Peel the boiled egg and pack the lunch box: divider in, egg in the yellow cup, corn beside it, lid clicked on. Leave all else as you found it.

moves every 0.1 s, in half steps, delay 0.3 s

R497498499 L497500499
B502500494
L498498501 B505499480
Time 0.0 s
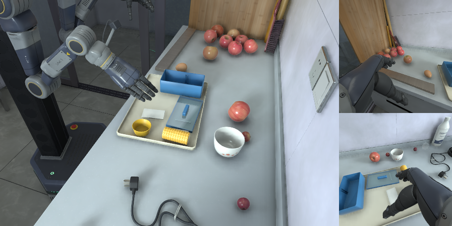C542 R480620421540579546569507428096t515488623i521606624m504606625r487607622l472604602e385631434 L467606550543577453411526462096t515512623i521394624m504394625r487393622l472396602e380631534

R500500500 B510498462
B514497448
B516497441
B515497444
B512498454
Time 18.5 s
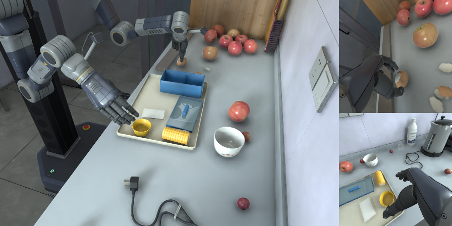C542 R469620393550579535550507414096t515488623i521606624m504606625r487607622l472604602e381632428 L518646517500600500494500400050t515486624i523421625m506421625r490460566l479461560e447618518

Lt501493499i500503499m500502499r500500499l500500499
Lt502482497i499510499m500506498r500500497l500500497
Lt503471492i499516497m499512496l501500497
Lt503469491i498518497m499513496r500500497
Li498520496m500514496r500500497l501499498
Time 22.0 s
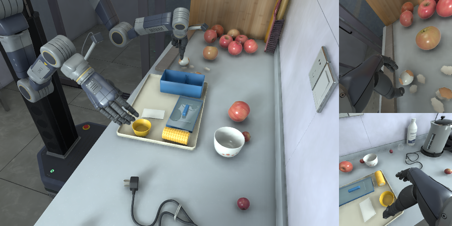C542 R469620393550579535550507414096t515488623i521606624m504606625r487607622l472604602e381631428 L518641518500600500495500400054t515488625i524418625m506419625r491460566l479461559e447618514

L501502502500552500500
L502502503500568500500
L504502502500578500500
L504502502500582500500
L504502502500582500500
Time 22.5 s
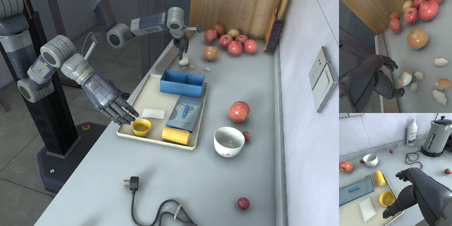C542 R469620393550579535550507414096t515488623i521606624m504606625r487607622l472604602e381631428 L519641518500600500466500406058t515490625i524417625m506417625r491460566l479461559e443621517

L506502501500580500500
L504506502499574498500
L502512503499564498500
L501522502500538500500
L500530500500514500500t500496500i500504500m500504500
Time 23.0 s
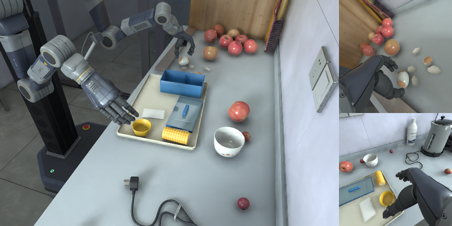C542 R469620393550579535550507414096t515488623i521606624m504606625r487607622l472604602e381631428 L520642518500600500411500455058t515490625i524417625m506417625r491460566l479461559e431627526

L497522499t500495500i500505500m500505500
Lt500495500i500505500
Lt500496500i500505500m500505500
Lt500496500i500504500
Lt500493499i500503500
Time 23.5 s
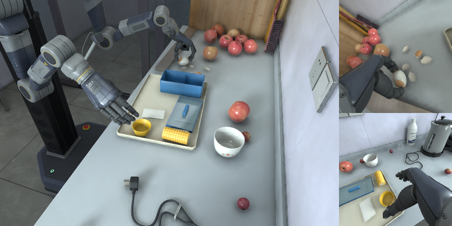C542 R469620393550579535550507414096t515488623i521606624m504606625r487607622l472604602e381631428 L521648518500600500403500477050t515486625i524420625m506421625r491460566l479461559e426629528

Lt501487498i499505499m500504499r499499498l501499498
Lt500495499i500502499m500501499r500500497
Lt501494499i500505499m500504499r500500497l500500498
L498508501r500500497l500500498
L498512501t500496500i500503500m500503500r500499499
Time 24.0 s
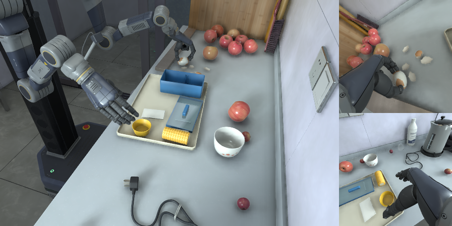C542 R469620393550579535550507414096t515488623i521606624m504606625r487607622l472604602e381631428 L521647518500600500403500477041t515481624i523424625m506425625r490459564l479461558e426629528

L498516501t500498500i499500500m500501500r500500501l501500500
L497520499t500499500i500499500m500499500l500500501
L496524501t500499500i500499500m500499500
L496526501l500500501
L496526501
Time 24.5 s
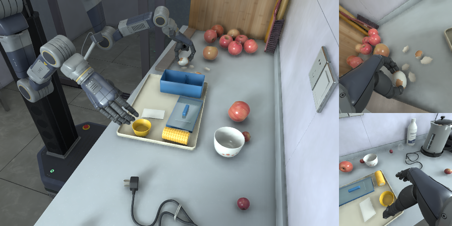C542 R469620393550579535550507414096t515488623i521606624m504606625r487607622l472604602e381631428 L521648518501600500403500477044t515483624i524424625m506424625r490460562l479461556e426629528

L497518502t500501500i499496500m500496500
Lt501505500i499492500m500493500r500500502l500500501
Lt500506500i500494500l500500502
Lm501497500r500500502
hold
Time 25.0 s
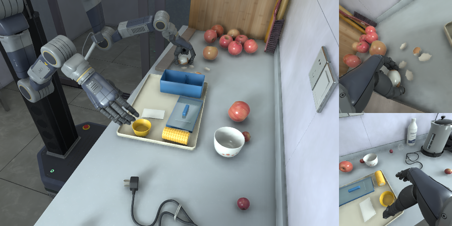C542 R469620393550579535550507414096t515488623i521606624m504606625r487607622l472604602e381632428 L521653518500600500403500477052t515486624i524420625m506419625r490460563l479461558e424630528

hold
hold
L497496499
L497492499
L500490500
